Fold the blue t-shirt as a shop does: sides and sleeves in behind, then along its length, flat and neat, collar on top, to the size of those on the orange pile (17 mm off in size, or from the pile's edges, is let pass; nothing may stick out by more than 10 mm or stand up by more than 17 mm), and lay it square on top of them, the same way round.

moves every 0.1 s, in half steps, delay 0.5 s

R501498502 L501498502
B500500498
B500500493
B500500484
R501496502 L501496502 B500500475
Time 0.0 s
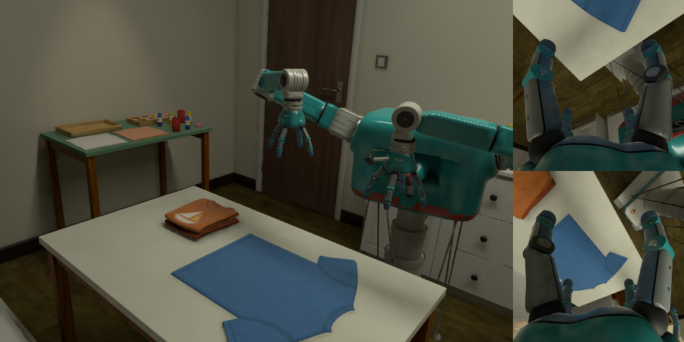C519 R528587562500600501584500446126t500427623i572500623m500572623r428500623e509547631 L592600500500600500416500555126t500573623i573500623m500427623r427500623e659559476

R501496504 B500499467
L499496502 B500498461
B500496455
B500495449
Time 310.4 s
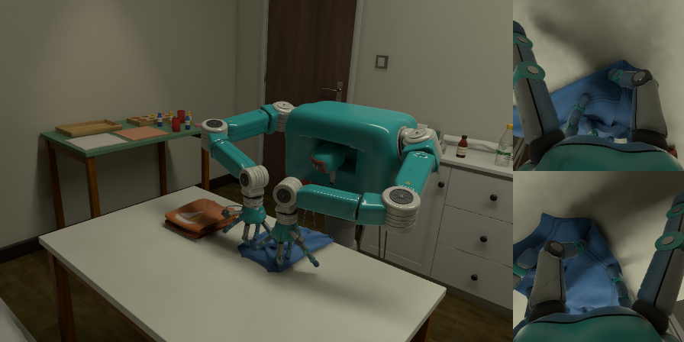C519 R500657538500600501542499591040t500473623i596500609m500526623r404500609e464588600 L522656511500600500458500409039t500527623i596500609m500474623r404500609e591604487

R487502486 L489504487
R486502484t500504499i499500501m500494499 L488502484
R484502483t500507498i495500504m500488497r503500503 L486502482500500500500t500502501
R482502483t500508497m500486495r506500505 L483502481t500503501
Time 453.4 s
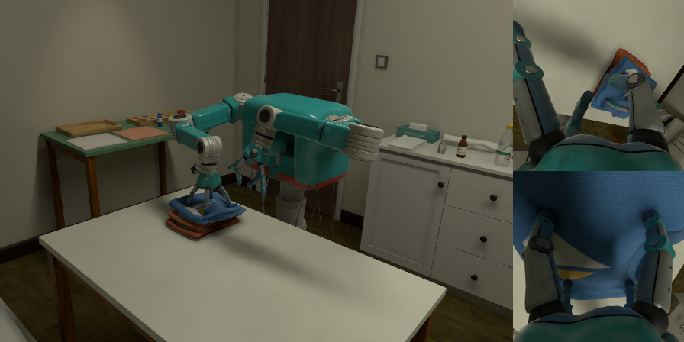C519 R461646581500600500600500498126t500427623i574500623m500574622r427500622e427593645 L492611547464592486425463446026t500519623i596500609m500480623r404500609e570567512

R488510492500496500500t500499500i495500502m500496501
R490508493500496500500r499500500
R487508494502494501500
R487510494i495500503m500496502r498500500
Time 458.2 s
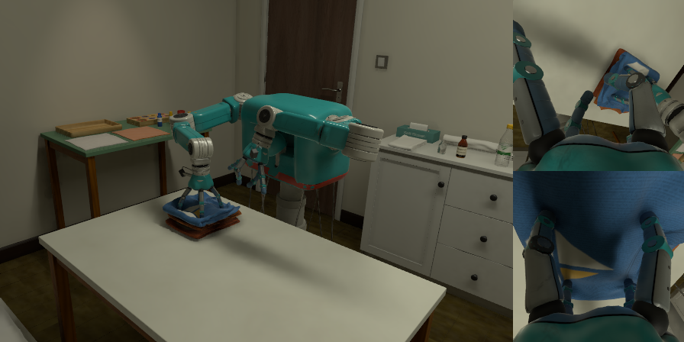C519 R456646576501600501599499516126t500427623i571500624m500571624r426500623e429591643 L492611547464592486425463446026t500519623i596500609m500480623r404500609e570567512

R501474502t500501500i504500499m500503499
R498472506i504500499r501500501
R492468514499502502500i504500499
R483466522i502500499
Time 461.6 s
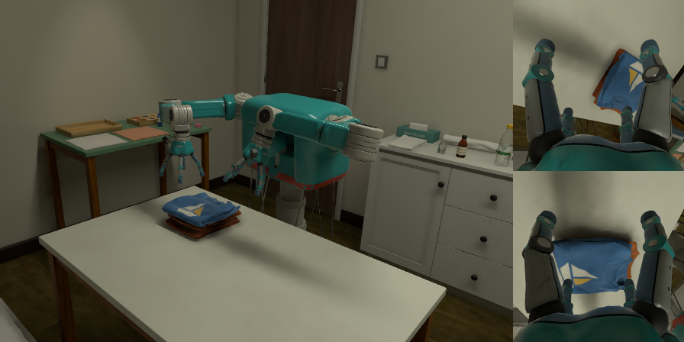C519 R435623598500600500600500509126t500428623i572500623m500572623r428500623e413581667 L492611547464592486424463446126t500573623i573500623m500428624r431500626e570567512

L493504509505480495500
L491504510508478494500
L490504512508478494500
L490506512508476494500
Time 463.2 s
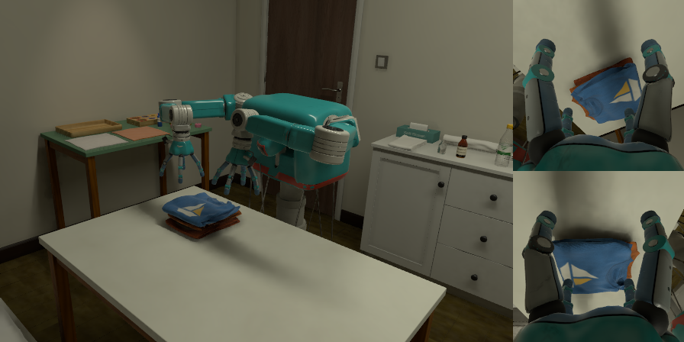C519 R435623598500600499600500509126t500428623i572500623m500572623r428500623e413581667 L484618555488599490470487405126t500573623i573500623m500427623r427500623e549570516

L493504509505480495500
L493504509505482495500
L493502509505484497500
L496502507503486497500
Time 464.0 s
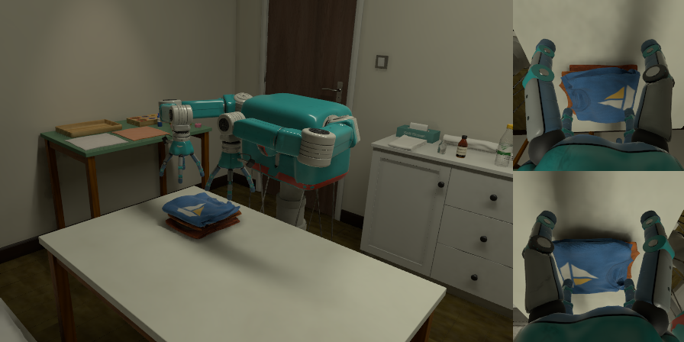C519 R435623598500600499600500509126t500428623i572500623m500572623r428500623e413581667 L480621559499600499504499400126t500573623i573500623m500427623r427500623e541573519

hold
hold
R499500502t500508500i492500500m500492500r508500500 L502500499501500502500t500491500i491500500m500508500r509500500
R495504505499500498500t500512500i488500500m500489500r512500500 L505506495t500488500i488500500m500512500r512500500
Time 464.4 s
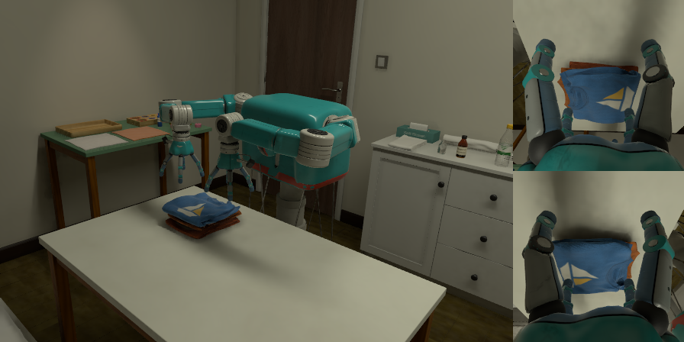C519 R435623598500600500600500509126t500428623i572500623m500572623r428500623e413581667 L479622560500600500510500400126t500573623i573500623m500427623r427500623e540574520

R492510508497500495500t500511500i489500500m500489500r511500500 L508512492503500505500t500489500i489500500r512500500
R491514510493500494500t500509499i491500499m500491499r509500499 L509516490504500507500t500491499i491500499m500509499r509500499
R489516509493500494500t500502501i493500501m500493501r507500501 L510518488506500508500t500498501i492500501m500506501r508500501
R486520513494500492500t500496500i499500500m500499500r502500500 L512524487508500508500t500504500i498500500m500501500r502500500
R486524513493500490500t500499500i499500500m500499500r501500500 L513526485507500510500t500501500i499500500m500501500
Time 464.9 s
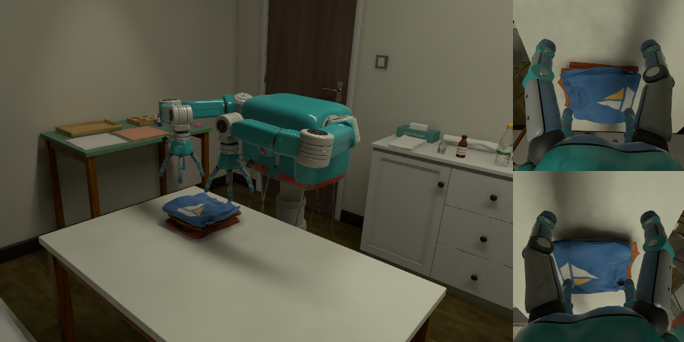C519 R435624598500600499600500509126t500429623i571500624m500570624r429500623e413581667 L479622560499600500509500400126t500571623i571500623m500429624r429500623e540574520

R489526511491500489500t500502499i500500499m500500499 L513528485507500510500t500498499m500501499r499500499
R489526511491500489500t500503500i497500500m500498500r503500500 L512528487509502511500i498500500m500501500r502500500
R489528509493500490500t500513501i482500500m500482500r518500500 L510530488509500511500t500488501i483500500m500516500r517500500
R492528508491500489500t500501500i501500500m500501500r499500500 L509530490509500511500t500499500i501500500m500500499r499500500
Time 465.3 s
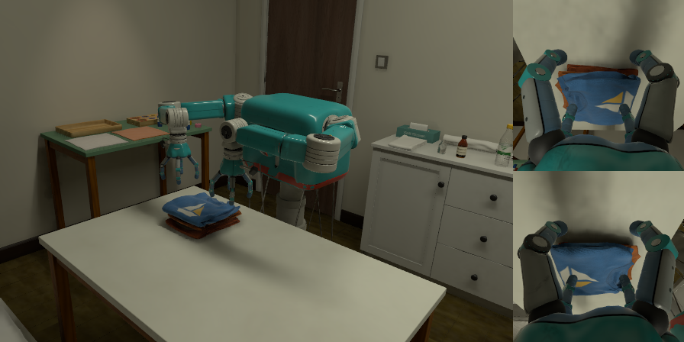C519 R433627600504600496599496509102t500442623i557500623m500557624r443500623e411584672 L481626557495600504509504401103t500558623i558500623m500442624r443500623e545577517

R494528507491500489500 L508530494507500510500r497500500e531514494
R496530507492500492500t500495499m500509499e500518523 L507532496506500510500t500504499m500493499e526516495
R496532505495500495500 L505534495506500508500i504500499m500496500
R499532504495500495500 L503532497507500506500
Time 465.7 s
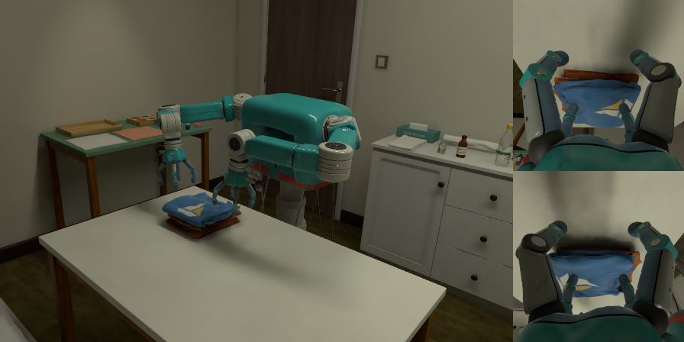C519 R430633602512599490599489510101t500442623i556500623m500556624r444500623e410590679 L483633554487599510508512401102t500558623i556500623m500443623r444500623e554582514

R499534504495500495500 L503534497505500505500
R499530504495500495500 L505530497504500507500
R501526502495500495500 L504524499505500505500
R502518501497500497500 L499518502
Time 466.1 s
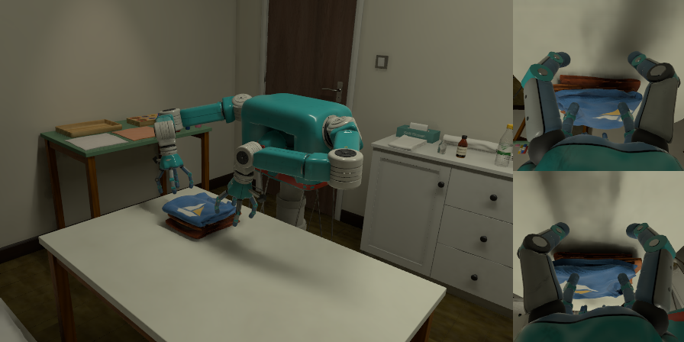C519 R428640603520597483598481511098t500444623i555500624m500555624r445500624e409595685 L484640552480597516507518402098t500556623i555500624m500445623r445500624e561587513

R502512499 L496514505501500502500
R507510496 L494510507
R510506493 L493506509
R510502494 L493502509
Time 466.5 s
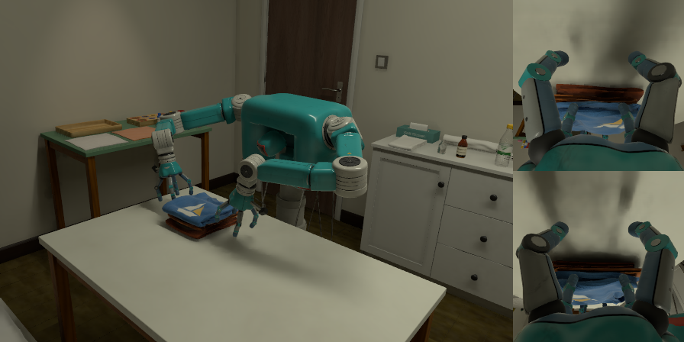C519 R428648604524595480597478511100t500443623i557500623m500557623r443500623e410599687 L485648552475595521506523403100t500556623i557500623m500443623r444500623e565592513

R507498496 L494498507
R507496496 L494498507
R507496496 L496496507
R507498498 L496496505
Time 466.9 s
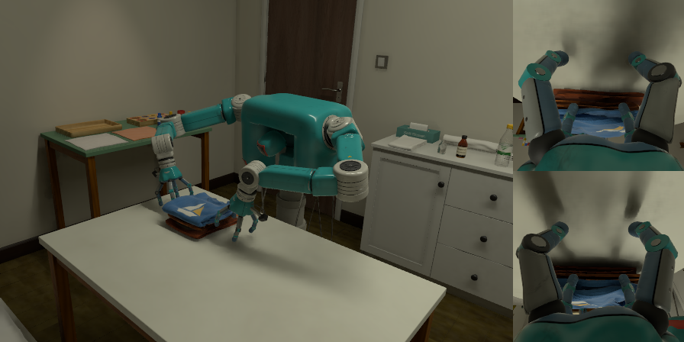C519 R428652603526594479596476512100t500443623i557500623m500557623r443500623e411602688 L484652552473594522506524403100t500556623i557500623m500443623r444500623e565595513

R507498498 L496496505
R507496496498500499500 L495498505
R507496496 L494498507
R507498496 L496496507
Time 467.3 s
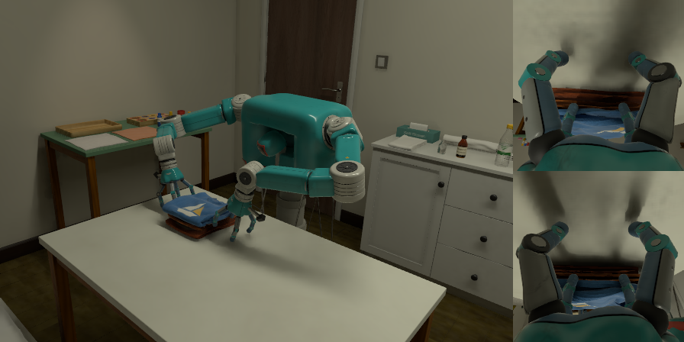C519 R430652602526594479596476512100t500443623i557500623m500557623r443500623e411603686 L482653554473594522506524403100t500556623i557500623m500443623r444500623e563596514

R507498496 L496496505
R508498494 L495498505
R508500494m500502500 L494498507m500497500
R510500493m500503500 L492498506
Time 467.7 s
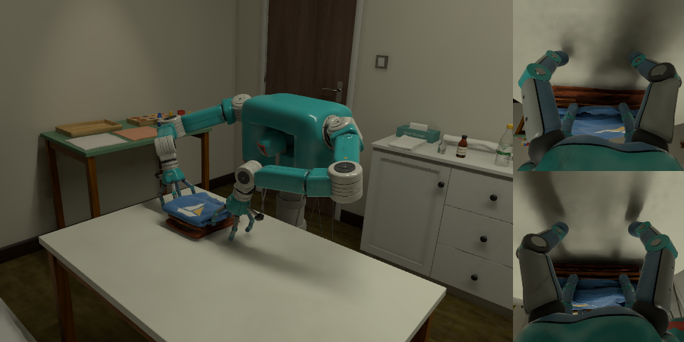C519 R431652601526594478596476512100t500443623i557500623m500556623r443500623e411603685 L481653555473594522506524403100t500556623i557500623m500443623r444500623e562596514

R513500491m500504500 L492500508m500495500r499500500
R513500489500500500500m500505500 L492500508m500494499
R513500489m500506500r495500499 L491500510m500493499r497500499
R513502491m500507500r493500499 Lm500491499
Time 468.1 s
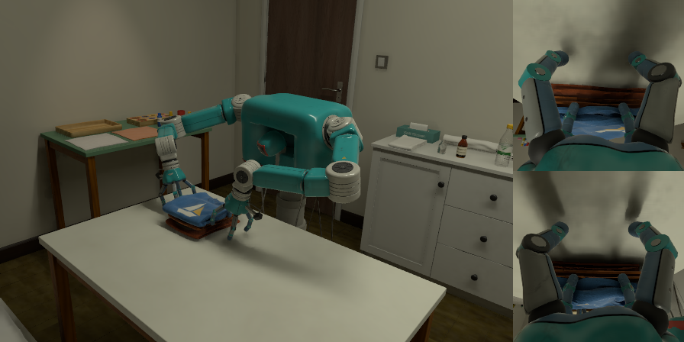C519 R432652600526594478596476512098t500443623i557500623m500554623r443500623e412603684 L480652556474594522505524403097t500556623i557500623m500446623r444500623e560596514

Rm500508500r491500499
Rm500509500r494500499 Lm500492500
Lm500500501
Rr497500500 Lm500503500r501500501
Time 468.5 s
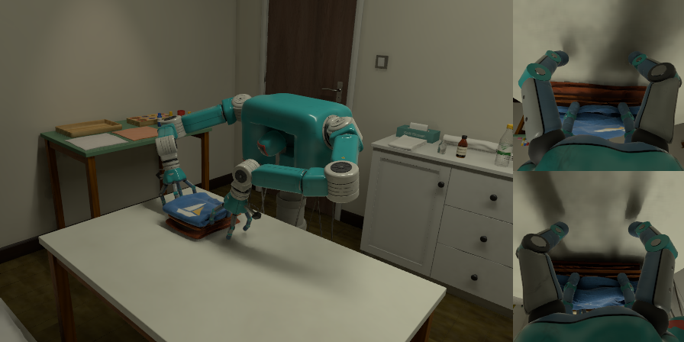C519 R433652599526594479596476512096t500443623i557500623m500553623r448500624e412603684 L479652556473594522505524403095t500556623i557500623m500448623r445500623e559596514

Lm500504500
Rm500501499 Lm500503500
Lr502500501
Rt500496500i504500500m500504499r494500500 Lt500504500i504500500m500497500r499500501
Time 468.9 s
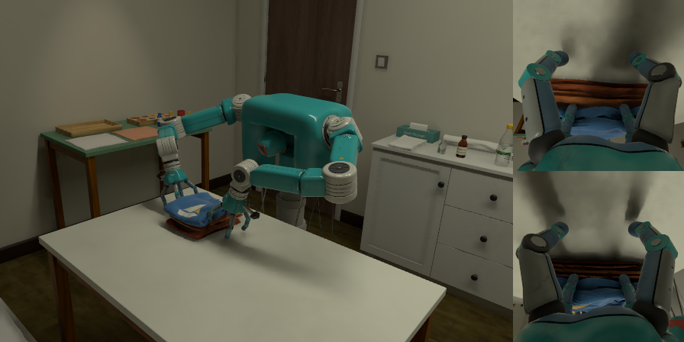C519 R434652598527594478596475512101t500443623i557500623m500558623r443500623e412603683 L478652557473594522506525403103t500556623i557500623m500440623r442500622e558597515

R499498502t500487500i513500500m500510500r485500499 L502500499t500512500i512500500m500488500r489500500
R497498503t500485500i515500500m500512501r479500498 L505500497t500515500i516500500m500484500r483500499
R496498507r481500496 L507498496t500511500r483500498
R492496508r493500498 L510496494t500506500i506500500
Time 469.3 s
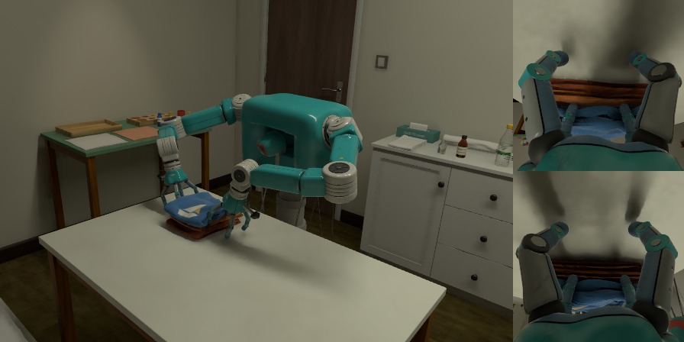C519 R434652598526594478596476512104t500443623i557500623m500560623r442500623e412603683 L478652557473594522506524403100t500556623i557500623m500443623r441500623e558596515

R491494510r504500502 L512494493498500499500
R490494512r506500502 L515494492r503500501
R490494512r503500500 L515492492r505500501
R491494510r500500499 L512492493
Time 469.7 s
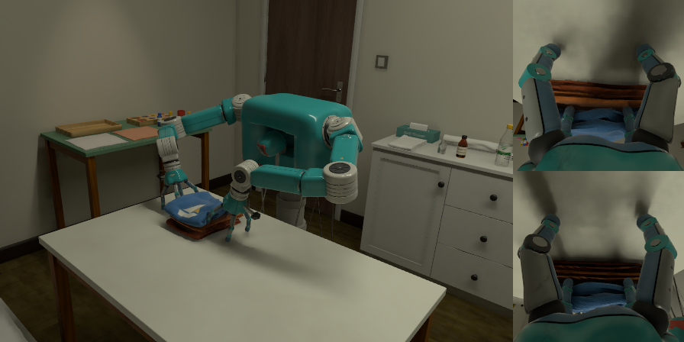C519 R434652598526594478596476512123t500432623i568500624m500569623r429500623e412603683 L478653557473594522506524403120t500567623i567500623m500433623r433500623e559597515

R492492508501502502500r498500498 L510492494499500498500r502500500
R494488507r497500498 L510488494
R496478505503500505500r496500497 L507478496497500495500
R496468505505500505500r496500497 L505468495495500495500
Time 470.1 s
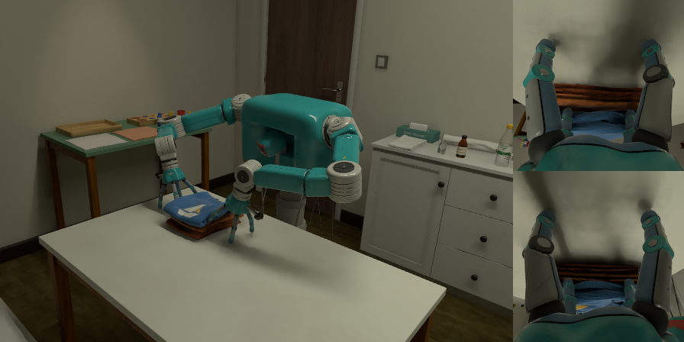C519 R431652601526594478596476512126t500427623i572500623m500573624r428500625e411603685 L481652555474594521506524403126t500573623i573500623m500427623r424500622e561596514

R496460505507500506500r496500497 L502460499493500494500
R497454503506500508500r496500497 L502454499494500492500
R500454500506500510500r496500497 L502456501494500490500
R502458499507500510500r496500497 L499460504493500490500
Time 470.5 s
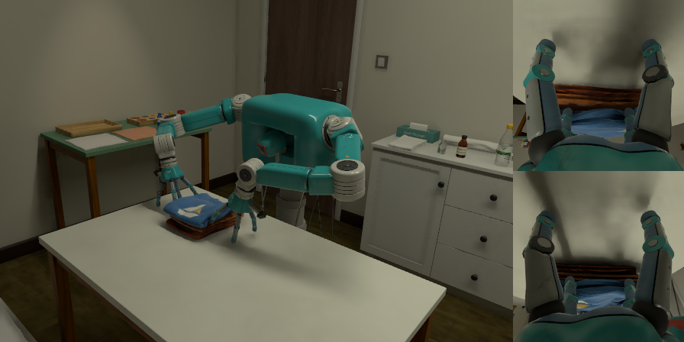C519 R429651602525594479597477511126t500428623i572500623m500573624r431500626e411602687 L483651553475594521506523403126t500573623i573500623m500427623r427500623e563594513

R505460495509500511500r496500497 L494460507491500489500
R508462492509500511500r496500497 L492460506491500489500
R511460489509500511500r496500497 L489460509491500489500
R514460485509500511500r495500497 L486460513491500489500
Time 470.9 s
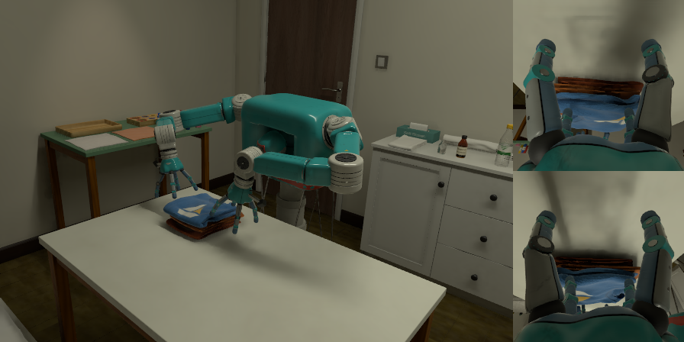C519 R428642603519597483598482510126t500428623i572500623m500573624r432500626e410596685 L484642552480597516507518402126t500573623i573500623m500427623r427500623e561589513

R515464483509500511500r495500497 L484462514491500489500
R515468483507500510500r495500497e508468463 L484464514491500489500
R514470485506500508500r496500497 L486468513492500492500e462472516
R514474487506500508500r496500497 L486474513494500492500
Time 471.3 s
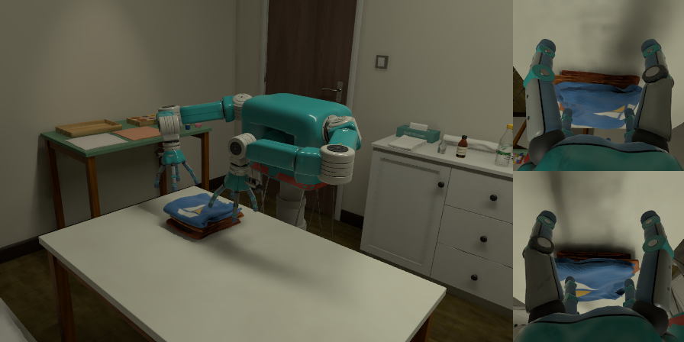C519 R429635602512599489599489510126t500428623i572500623m500573624r432500626e410590680 L483635553487599510508512401126t500573623i573500623m500427623r427500623e554583514

R511480489505500505500r496500497 L489478511495500495500
R508488492503500503500r496500497 L493484509497500497500
R503490497501500502500r495500497 L496490505
Rr495500497
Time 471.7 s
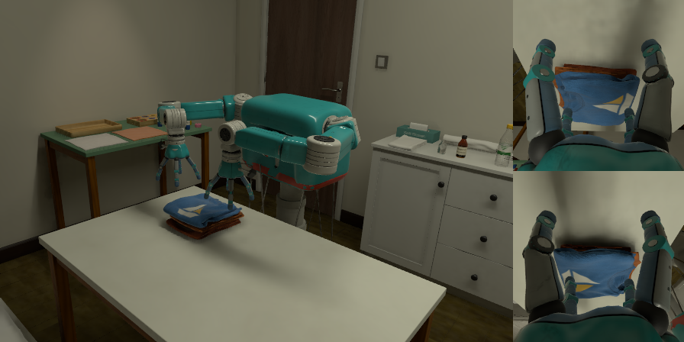C519 R432627599504600496600496509126t500428623i572500623m500573624r432500626e411584671 L480627556496600503509504400126t500573623i573500623m500427623r427500623e545578517

Rr495500497
R502498501r496500497
Rr496500497
Rr496500497
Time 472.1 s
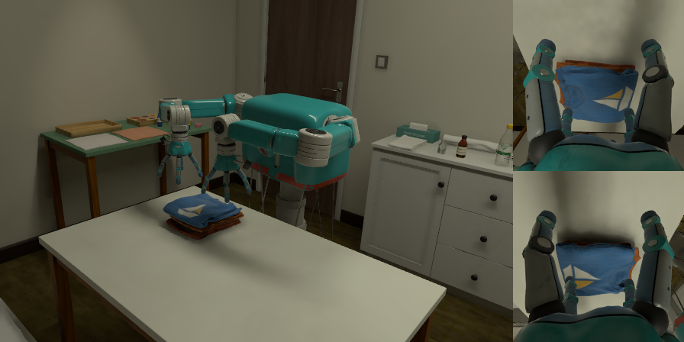C519 R434623596500600500600500509126t500428623i572500623m500573624r432500626e413580666 L477623558500600499509499400126t500573623i573500623m500427623r427500623e539574520

R504500501t500508500i493500500m500492500r503500497 L502500501t500492500i492500500m500508500r508500500
R506504500t500512500i488500500m500488500r508500497 L501504502t500488500i488500500m500512500r513500500
R509508498t500511500 L500510506t500489500i489500500m500512500r512500500
R513514499499500498500t500509499i490500499m500491499r504500497 L499516510502500501500t500491500i490500500m500511500r512500500
R515518498t500506499i491500499m500491499r507500498 L499520510t500494500i491500500m500510500r505500500
R518522497499500498500t500505500i496500500m500497500r503500500 L499526512501500502500t500495500i497500500m500504500r505500500
R518524497497500497500t500504500i496500500m500496500r504500500 L499528512503500505500t500495500i497500500m500504500r504500500
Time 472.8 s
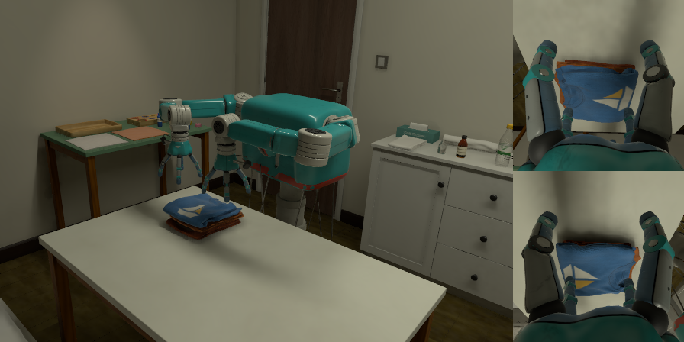C519 R434623596499600500600501509123t500432624i569500624m500568624r434500627e413580665 L477623558500600499509499400124t500569624i569500624m500431624r432500623e539574520

R518528497497500497500t500497500i495500500m500496500r504500500 L499528510t500501500i498500500m500503500
R515528498497500497500t500505501i483500500m500483500r517500500 L499528510503500503500t500495501i485500500m500515500r515500500
R511526499t500502500i499500500m500498500r502500500 L502528509503500503500t500498500i498500500m500501500r501500500
R506524502499500498500t500511500i489500500m500488500r512500500 L503526505t500491499i488500499m500512499r512500499
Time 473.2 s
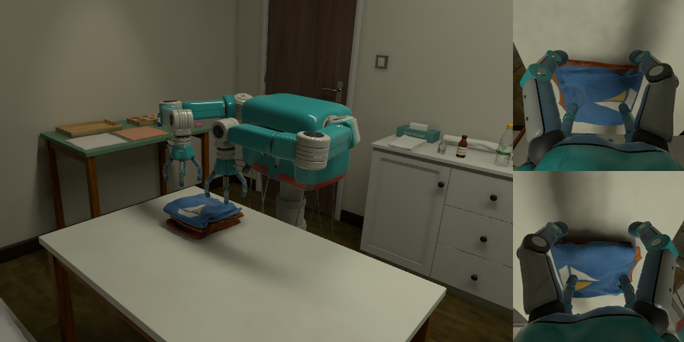C519 R437627595501600499600499509099t500444623i555500623m500556623r443500623e414582665 L476627560500600500509500400099t500557624i556500624m500445623r444500623e538576521

R505522504t500500499i507500500m500507500r494500500 L503524503t500500499i505500499m500494500r494500500
R503522503 L501522504
R503522503t500496500 L501520502m500492500
R501518502m500504499 L502518501
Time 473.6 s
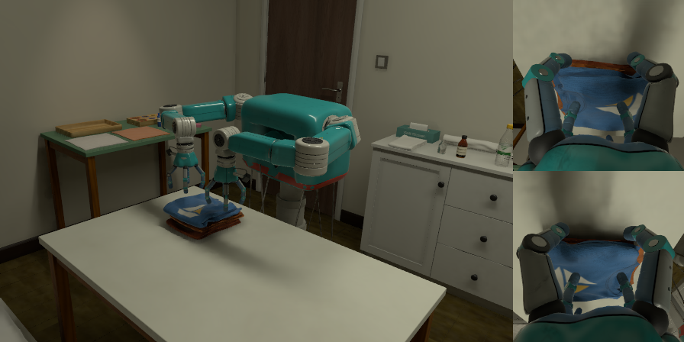C519 R440634594503600497600497509088t500446624i546500623m500548624r452500624e414586664 L476634562497600503509503400088t500554624i549500624m500452624r452500623e538580520

R501516502 L503518503
R502516501 L501514502
R502512501 L502512501
R501508502 L502508501
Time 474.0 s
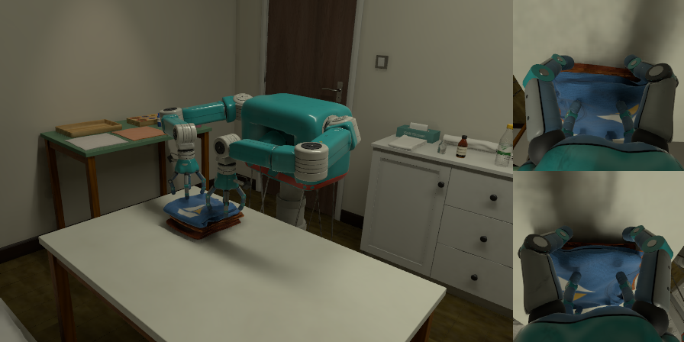C519 R441640595504600497600496509089t500448623i550500624m500551624r450500624e414590665 L476640562497600503509503400088t500552623i550500623m500450624r450500623e538584520

R501504502 L502504501
R502502501i501500500 L502502501
R502500501
Rr499500499
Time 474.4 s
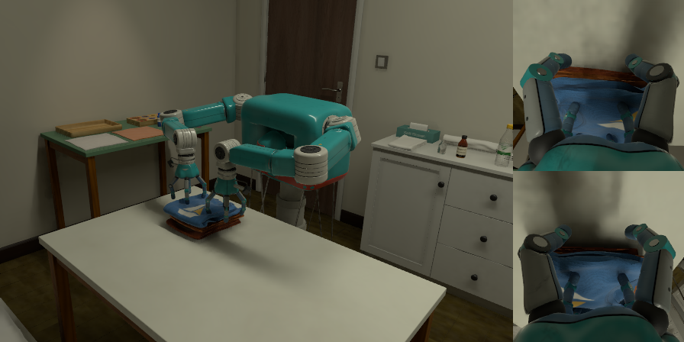C519 R441644595504600497600496509092t500447623i552500623m500553623r448500624e415593665 L476644563497600503509503400092t500552623i552500623m500447623r448500623e538586521

hold
hold
hold
hold
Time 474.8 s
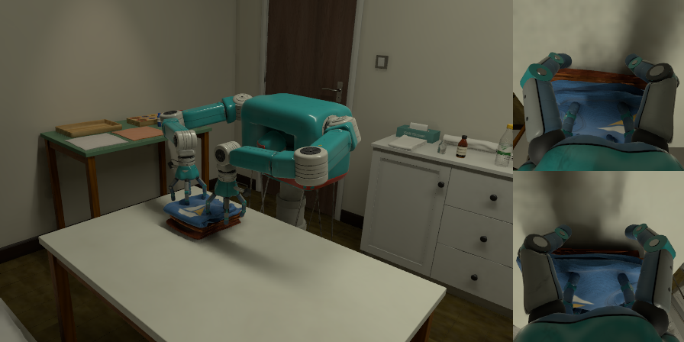C519 R441645595504600497600496509092t500447623i552500623m500553623r448500624e415593666 L476645563497600503509503400092t500552623i552500623m500447623r448500623e539587521

L501498502
R503498503 L503498503
Rr500500501 L505498505
R503498503m500500501 L507498506
R505498505 L507498506
R505498505 L507498506
R505498505 L507496506
R505498504 L506496508r500500499
R505498504m500500499 L506498508
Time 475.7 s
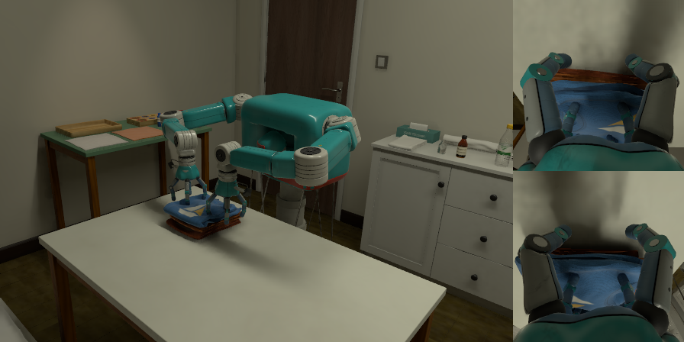C519 R441645595504600497600496509092t500447623i553500623m500553623r447500623e415594666 L477645563497600503509503400092t500552623i552500623m500447623r447500623e539587521

R507498506 L506498508
Rr501500500 L505498505
R503498503r502500500 L505498505
R503498503 L505498505r501500501
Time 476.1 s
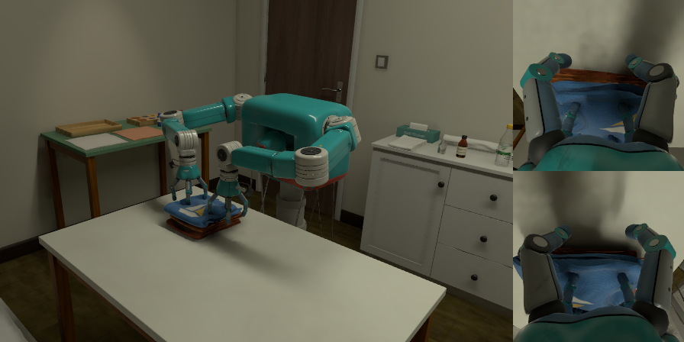C519 R442645596504600497600496509092t500447623i553500623m500553624r446500623e414594666 L478645564497600503509503401092t500552623i552500623m500447623r447500623e539587520

L505496504
R503498503 L503496503
Rm500501500
hold
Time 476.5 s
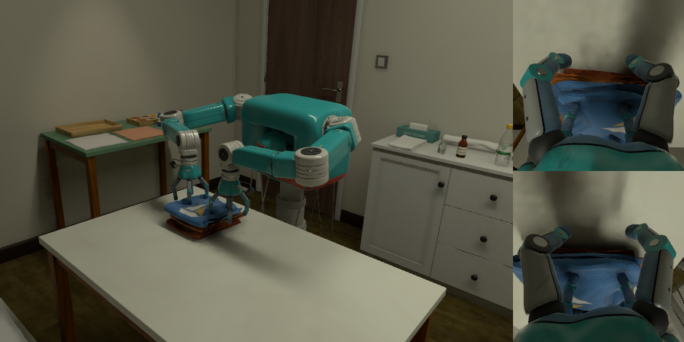C519 R443645596504600497600496509091t500448623i553500623m500552623r446500623e414594667 L479645565497600503509503400092t500552623i552500623m500447623r447500622e539588520

Lr502500500
Rt500496500i504500500m500506500r497500500 Lt500505500i505500500m500496500r497500500
R499494502t500487500i513500500m500516500r487500500 L502496501t500513500i513500500m500487500r487500500
R499492502t500481500i520500500m500525498r477500499 L502492501t500518501i519500501m500480500r477500499
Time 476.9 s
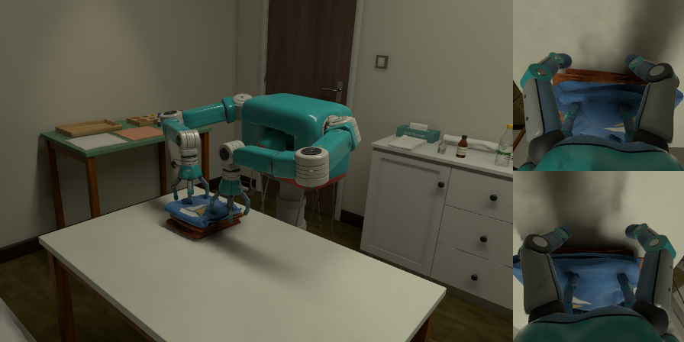C519 R443645597504600497600496509091t500448623i553500623m500552623r447500623e414594667 L480645566497600503509503401092t500552623i552500623m500447623r446500623e539588520

R502488501m500519498r476500497 L501488502t500514500i516500500r476500497
R502484501i509500499m500507499r482500495 L499484502
R502480501t500496500m500499501r496500499 L500480500t500503499r499500499
R502476501t500499500r504500502 L502478501r506500502
R500474500m500498501r507500503 L504474501
R500472500 L502472501
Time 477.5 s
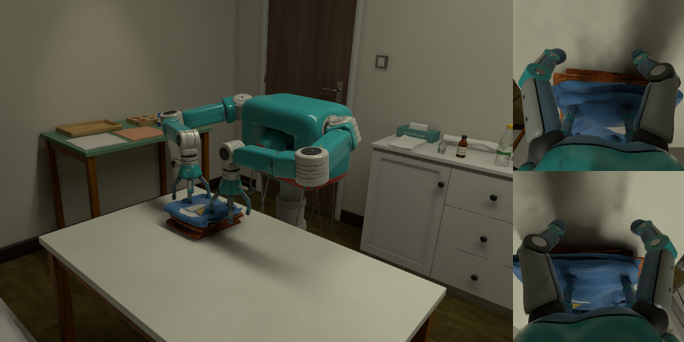C519 R443645597504600497600496509117t500436624i564500624m500566623r436500624e414594667 L480645566497600503509503400114t500564624i564500624m500437624r436500624e539587520

R498468501502500501500 L501468498
R496466501501500502500 L500466494
R492466500501500502500 L501466488499500498500
R489466501503500503500 L502464484497500497500
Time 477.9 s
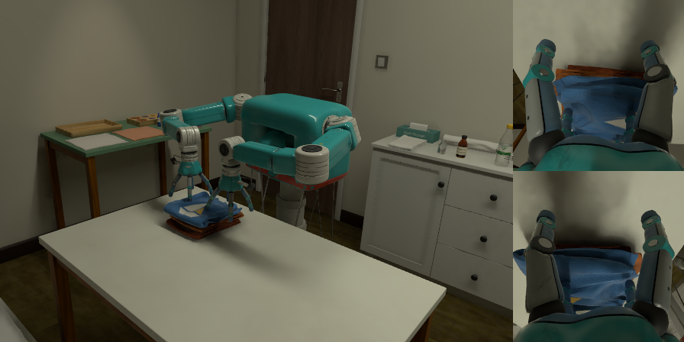C519 R443641597504600497600496509126t500426623i573500623m500574623r422500621e414592667 L480641566497600503509503400126t500572623i573500623m500427623r424500622e539585520

R485466500 L502464484
R485466500501500502500 L503466482499500498500
R487470501501500502500 L503470482
R487474501501500502500 L502474484498500499500
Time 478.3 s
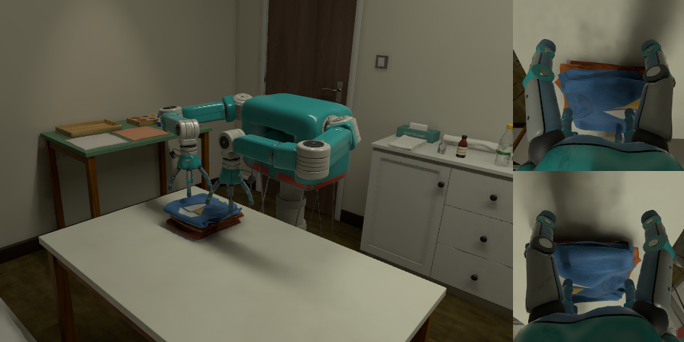C519 R442635597503600497600497509126t500427623i573500623m500573623r427500624e414588666 L479635565497600503509503400126t500573623i573500623m500427623r427500623e539582520

R489480501501500502500 L503478488498500499500
R493484502 L502482492
hold
hold
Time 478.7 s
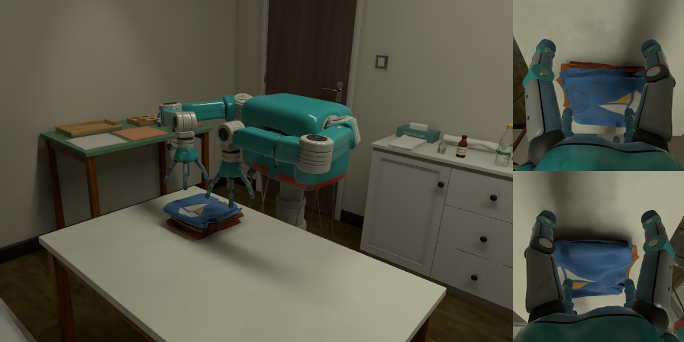C519 R439628597502600499600498509126t500427623i573500623m500573623r427500624e413584666 L480628561499600501509501400126t500573623i573500623m500427623r427500623e540577519

hold
hold
R498500501 L503500497
R493504504499500498500 L505504491501500502500
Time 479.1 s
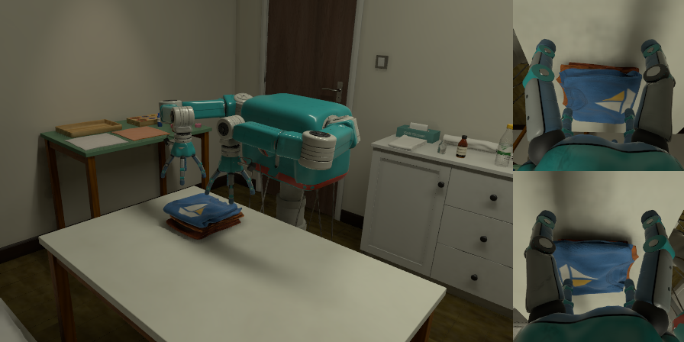C519 R437624597500600500600500509126t500427623i573500623m500573623r427500624e413581665 L480623558499600501509501400126t500573623i573500623m500427623r427500623e542575519

R486508506495500495500 L506510485503502505500
R484512506493500494500 L509512484505502505500
R479516507493502494500 L510516480507502506500
R477518508493502494500 L509520475506502508500
R477522508492502492500 L511524474506500508500
